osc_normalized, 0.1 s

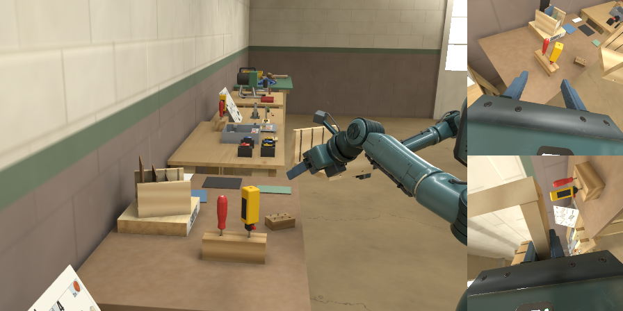R 470 -190 265, 63 78 0, -1 1 -100, 18. L 514 213 350, 68 -44 -59, -54 -84 0, 66. Base. Camera 311 1321 680, 31 -91 -25, -94 -33 1

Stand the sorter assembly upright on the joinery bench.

[0.000, 0.000, 0.000, 0.000, 0.000, 0.000, 1.00, 0.000, 0.000, 0.000, 0.000, 0.000, 0.000, -0.20, 0.052, -0.041, -0.085]
